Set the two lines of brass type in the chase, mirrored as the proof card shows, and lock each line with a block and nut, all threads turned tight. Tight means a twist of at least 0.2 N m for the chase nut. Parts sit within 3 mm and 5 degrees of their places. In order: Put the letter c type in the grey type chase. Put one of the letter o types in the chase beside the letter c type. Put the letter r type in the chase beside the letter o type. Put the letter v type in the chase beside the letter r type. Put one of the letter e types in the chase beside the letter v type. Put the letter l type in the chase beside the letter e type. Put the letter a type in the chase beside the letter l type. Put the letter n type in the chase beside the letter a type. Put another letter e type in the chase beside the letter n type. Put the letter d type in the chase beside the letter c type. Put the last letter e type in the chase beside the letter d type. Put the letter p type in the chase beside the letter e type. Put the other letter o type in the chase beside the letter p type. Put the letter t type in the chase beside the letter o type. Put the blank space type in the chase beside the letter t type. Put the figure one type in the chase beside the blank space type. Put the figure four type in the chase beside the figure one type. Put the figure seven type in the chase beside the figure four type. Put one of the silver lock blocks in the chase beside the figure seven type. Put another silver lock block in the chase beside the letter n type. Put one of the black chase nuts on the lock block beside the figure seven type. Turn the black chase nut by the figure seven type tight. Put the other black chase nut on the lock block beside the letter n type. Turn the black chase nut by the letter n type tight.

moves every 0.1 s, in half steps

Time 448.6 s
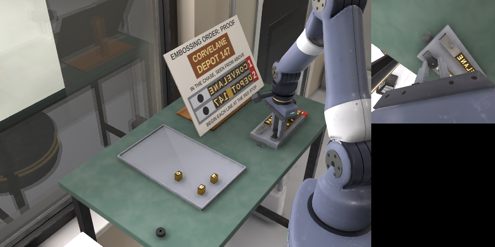C537 R574713514500600500464500593025e585583470

R498500498500544500500
R498500498500542500500
R498500498500542502500
R498500498500544502500
R498500498500544500500
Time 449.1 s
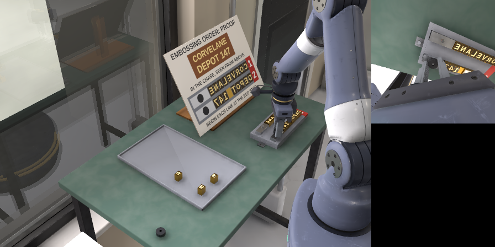C537 R574713514500600500505500600025e585583470

R498500498500540500500
R498500498500530500500
R498500498500520500500
R500500498500494500500
hold
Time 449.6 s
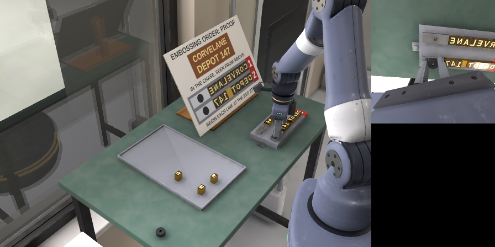C537 R574714514501600500525500597025e585583470

hold
hold
hold
R498500498500498500490
R498500498500502502500
R498500498500518502500
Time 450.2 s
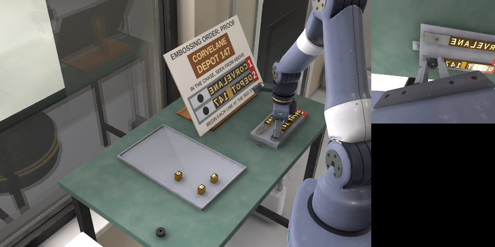C537 R574714514500600500524500597025e585583470

R498500498500534502500
R498500498500538502500
R498500498500532502500
R498500498500520500500
hold
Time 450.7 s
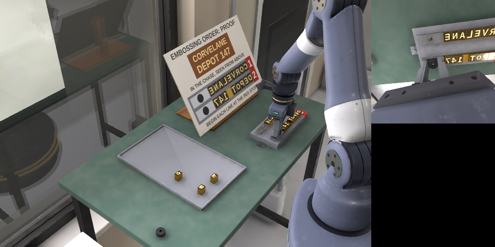C537 R574714514500600500547500589025e585583470

hold
R498500498500504500510
R498500498500502500509
hold
R500498500
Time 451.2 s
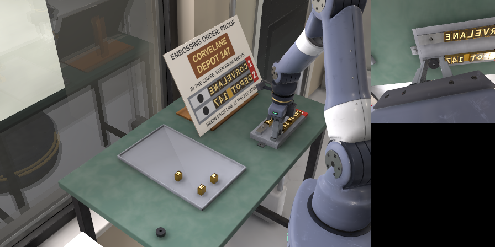C537 R574714514500600500548500588034e585583470

R500496500
R500486500
R498474498500500500506
R489466485500490500500
R472464468500474500500
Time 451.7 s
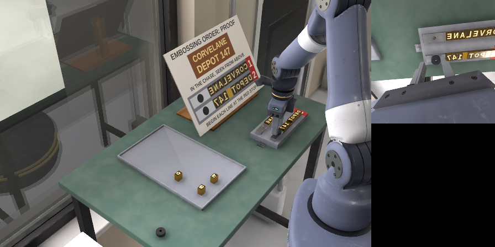C537 R572708512500600500543500590040e586580466

R439478437500446500500
R409494407500420500500
R390500388500404500500
R386500381498398500500
R385500379498396502500
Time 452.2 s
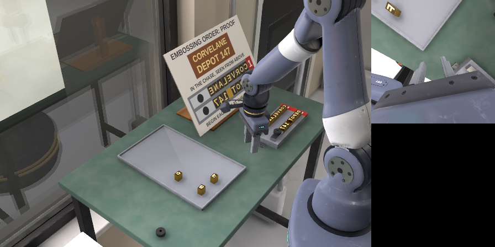C537 R546706484501600500463500593040e576576451

R385500377498396502500
R385500377498396502500
R385500379498396502500
R383500379498396502500
R385500379498396502500
